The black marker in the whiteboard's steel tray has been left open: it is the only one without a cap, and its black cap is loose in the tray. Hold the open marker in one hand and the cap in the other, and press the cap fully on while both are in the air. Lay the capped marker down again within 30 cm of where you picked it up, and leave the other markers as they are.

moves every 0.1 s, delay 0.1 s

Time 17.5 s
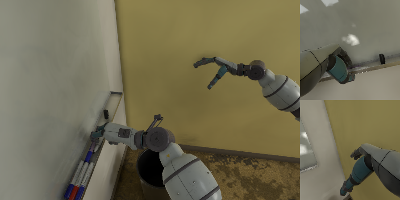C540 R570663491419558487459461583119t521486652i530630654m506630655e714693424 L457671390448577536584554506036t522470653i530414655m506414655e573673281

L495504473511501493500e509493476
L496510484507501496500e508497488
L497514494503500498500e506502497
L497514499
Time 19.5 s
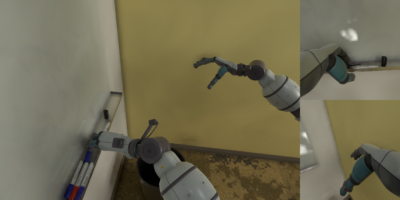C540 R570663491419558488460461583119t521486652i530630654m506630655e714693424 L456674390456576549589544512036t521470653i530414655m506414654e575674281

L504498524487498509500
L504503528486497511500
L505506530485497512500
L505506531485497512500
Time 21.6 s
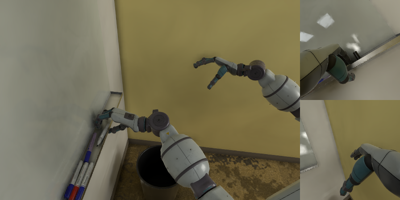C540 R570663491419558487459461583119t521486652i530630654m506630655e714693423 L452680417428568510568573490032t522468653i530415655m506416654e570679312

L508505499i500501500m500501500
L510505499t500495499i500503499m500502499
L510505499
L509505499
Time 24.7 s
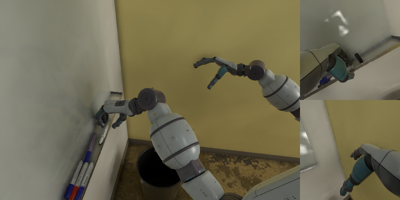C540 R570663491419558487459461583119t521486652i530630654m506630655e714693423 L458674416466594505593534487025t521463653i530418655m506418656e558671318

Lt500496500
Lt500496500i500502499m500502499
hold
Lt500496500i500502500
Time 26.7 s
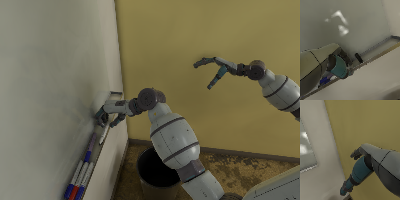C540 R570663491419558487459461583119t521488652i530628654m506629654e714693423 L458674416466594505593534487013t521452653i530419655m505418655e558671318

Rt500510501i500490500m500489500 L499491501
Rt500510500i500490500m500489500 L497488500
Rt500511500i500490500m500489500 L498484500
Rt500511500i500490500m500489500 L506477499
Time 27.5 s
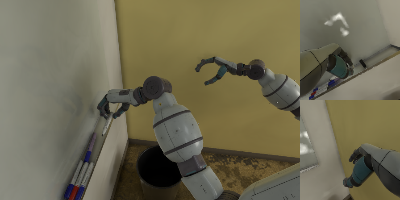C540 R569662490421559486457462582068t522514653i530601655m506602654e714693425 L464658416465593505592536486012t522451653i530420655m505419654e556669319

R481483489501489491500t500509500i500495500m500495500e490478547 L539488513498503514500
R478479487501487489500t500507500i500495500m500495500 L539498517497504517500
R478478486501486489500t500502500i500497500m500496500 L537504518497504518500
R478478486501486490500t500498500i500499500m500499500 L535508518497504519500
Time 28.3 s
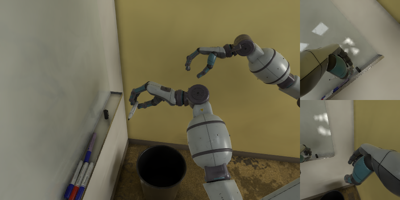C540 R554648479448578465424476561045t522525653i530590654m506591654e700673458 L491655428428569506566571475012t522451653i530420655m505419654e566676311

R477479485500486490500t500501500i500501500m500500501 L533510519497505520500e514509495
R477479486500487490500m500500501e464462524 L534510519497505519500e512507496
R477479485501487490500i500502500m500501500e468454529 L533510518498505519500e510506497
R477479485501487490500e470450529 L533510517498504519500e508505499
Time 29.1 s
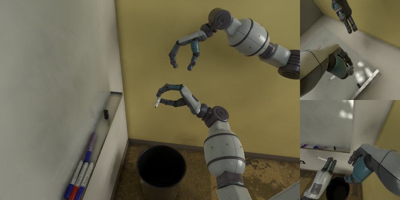C540 R537633466487588455404500528045t521526653i530591655m506591654e673639478 L517660442403523513517592466012t522451653i530420655m505419654e574682309

R478490480501487490500 L531510518497505519500
R481500476501488491500 L531510518498505519500
R486511475501490493500 L530509517498504519500
R493522478501494496500 L524508515498503516500
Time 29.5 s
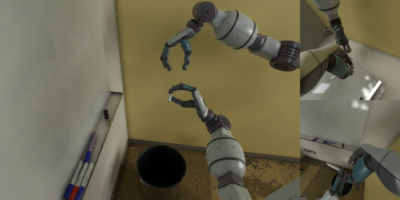C540 R530630458507589455401513511045t521526653i530591655m506591654e657626476 L529662449402498519491592462012t522451653i530420655m505419654e574682312

R499528482 L518506512498503512500
R504531485 L509503506
R504530485 L504501502
R504526487500500500500
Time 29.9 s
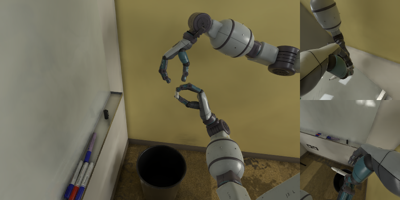C540 R530642451511589456402516507045t521526653i530591655m506591654e655630472 L535664453404485522477589461012t522451653i530420655m505419654e574682315

R502519491
R501510496
hold
hold
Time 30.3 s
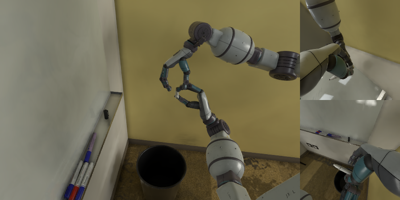C540 R530648447511589456402516507045t521526653i530591655m506591654e657636470 L536664453404485522477589461012t522451653i530420655m505419654e574682315

R501502498
R501505496
R501508494
R501509492e503504500 L500500500500500501500
R501510491
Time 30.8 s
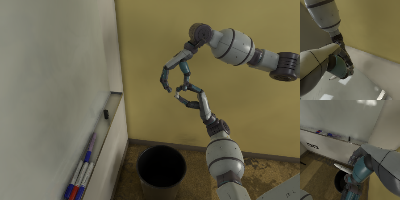C540 R531650446511589456402516507045t521526653i530591655m506591654e657637470 L535664453404485522477589461012t522451653i530420655m505419654e574682315

R501509492499499500500
R501508493
R500506495
R500503497
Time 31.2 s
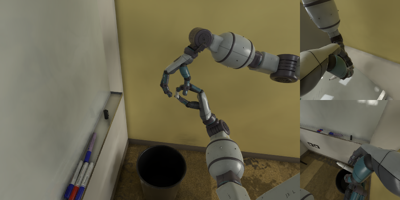C540 R531653443512589456401516506045t521526653i530591655m506591654e658639469 L536664453404484522476589461012t522451653i530420655m505419654e574682315

hold
hold
Lt500491497i499508497m501503499
hold
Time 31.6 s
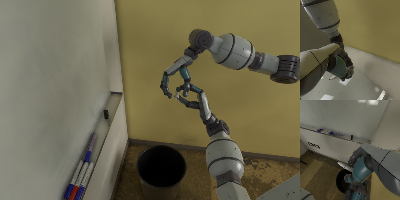C540 R531654442512589456401516506045t521526653i530591655m506591654e658640469 L535664452404484522476589461012t522451653i530420655m505419654e574682315

Rt500504500i500497500m500497500
Rt500505500i500495500m500495500
Rt500505500
Rt500504500i500495500m500495500
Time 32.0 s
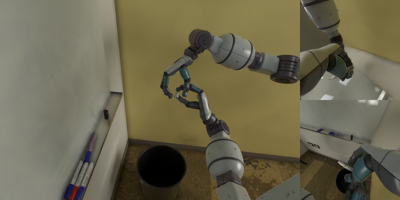C540 R531654442512589455401516506039t522528653i530588655m506589654e658640469 L535664452404484522476589461012t521452653i529420654m506419654e574682315

Rt500504500i500495500m500495500
Ri500495500m500495500
Rt500504500i500495500m500495500
Rt500504500i500495500m500495500
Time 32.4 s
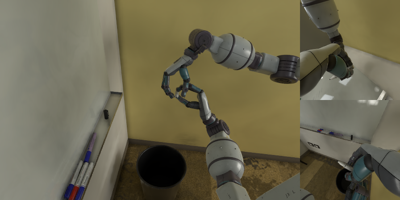C540 R531654442512589455401516506029t522533653i530582655m506582654e658640469 L535664452404484522476589461012t521452653i529420654m506419654e574682315

Rt500504500i500495500m500495500
Rt500504500i500495500m500495500
Rt499504500i500495500m500495500
Rt499504500i500495500m499500500
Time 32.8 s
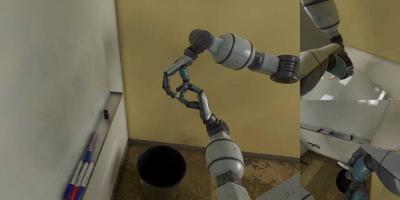C540 R531654442512589455401516506019t522537653i530576655m506577655e658640469 L536664452404484522476589461012t521452653i529421654m506419654e574682315

Rt500504500i500494500m500501500
Rt500504499i500497499m500498499
Rt501513496i500491496m501494498
Rt502522492i500486494m500491497
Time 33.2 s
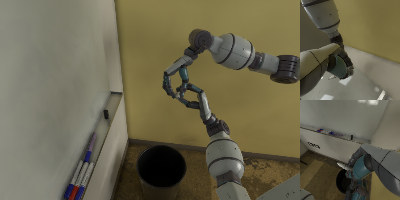C540 R531654442512589455401516506014t521540654i530573655m506576655e658640469 L536664452404484522476589461012t521452653i529421654m506419654e574682315

Rt503524491i500483493m500491496
Rm500491497
Lt502490497
hold
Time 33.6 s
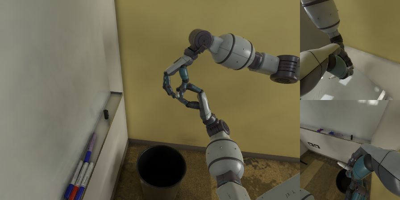C540 R531654442512589455401516506010t522542653i531572654m506574654e658640469 L536664452404484522476589461012t521452653i529421654m506419654e574682315

Rt502523492
Rt502518494i499488495m501493497
Rt501506498i499496498m500498499
Rt500499500i500501500m500501500
hold
Rt500499500i501500500m500501500
Ri500501500m500501500
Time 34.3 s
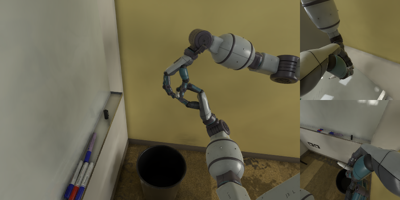C540 R531654442512589456401516506014t522540653i531574654m506576655e658640469 L536664452404484522476589461012t521452653i529421654m506419654e574682315

Rt500498500i500503500m500503500
Rt500495500i500507500m500506500
Ri499507500m500504500
Rt500497500i499504500
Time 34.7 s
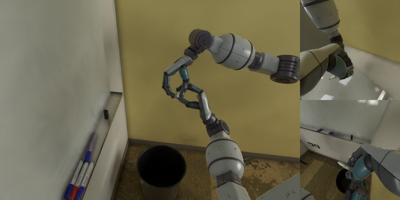C540 R531654442512589455401516506022t521537653i531579654m506580655e658640469 L535664452404484522476589461012t521452653i529421654m506419654e574682315

hold
Ri500499500
hold
R500499501
R500498501
R500498501
hold
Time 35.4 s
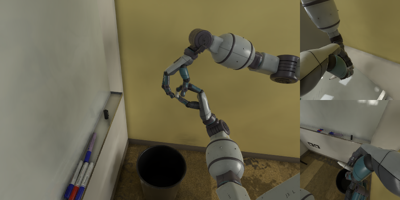C540 R531654442512589455401516506025t521535653i530581654m506581655e658640469 L535664452404484522476589461012t521452653i529421654m506419654e574682315

hold
R499499500
R498499501
R498499501
hold
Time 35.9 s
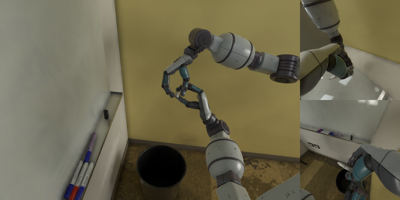C540 R531653442512589455401516506025t521535653i530581654m506581655e658639469 L536664453404484522476589461012t521452653i529421654m506419654e574682315

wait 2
Rt500502500i500497500m500496499
Rt500504500i500495500m500494499
Rm500495500 Lt503489496i500507498
Rt500503500i500495500m500496500
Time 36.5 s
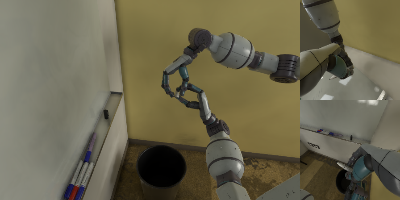C540 R530653443512589455401516506021t521537653i530578655m506578654e657639469 L536664453404484522476589461012t521452653i529421654m506419654e574682315

Rt500503500i500495500m500496500
Ri500495500m500495500
Rt500499500i500499500m500499500
Rt501508498i499495498m500498499
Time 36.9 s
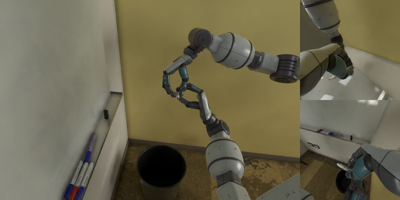C540 R530653443512589455401516506014t522539653i530573655m506574655e657639469 L536664453404484522476589461011t522451652i529420654m506419654e574682315

Rt502518494i499489496m500495497
Rt503525491i499485494m501492496
hold
Rt502523492i500484494m501491496
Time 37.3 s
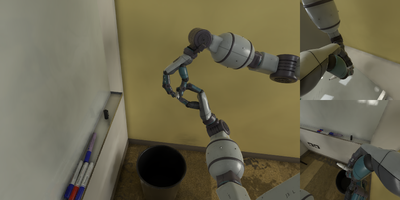C540 R530653443512589455401516506011t522542652i530572654m506573654e657639469 L536664453404484522476589461011t522451652i529420654m506419654e574682315

hold
hold
Rt502517495i499488496m500494498 Lt501490497m499503500
Rt500506498i499496498m500498499
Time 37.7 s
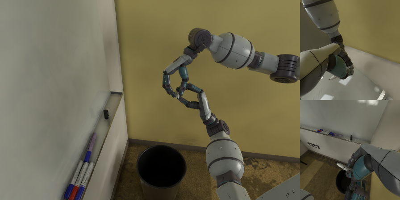C540 R530653443512589455401516506010t522542652i530572654m506573654e658639469 L536664452404484522476589461011t522451652i529420654m506419654e574682315

Rt500499500i500501500m500501500
hold
Rt500499500i500501500m500501500
hold
Rt500497500i500502500m500503500
Ri500502500
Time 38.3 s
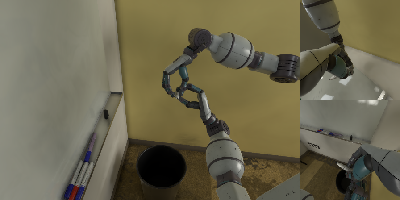C540 R530653443512589455401516506015t522540652i530574655m506575655e657639469 L536664452404484522476589461012t522451653i529420654m505419655e574682315

Rt500498500i500502500
Rt500501500
hold
hold
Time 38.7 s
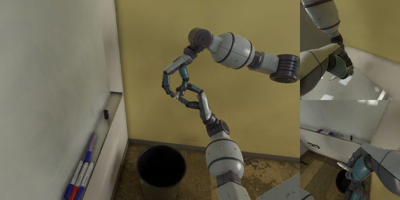C540 R530653443512589455401516506019t522538653i530577655m506578655e657639469 L536664452404484522476589461012t522451653i529420654m505419655e574682315

R500501499i500499500
hold
hold
hold
Rt500501501i500496500m500496500
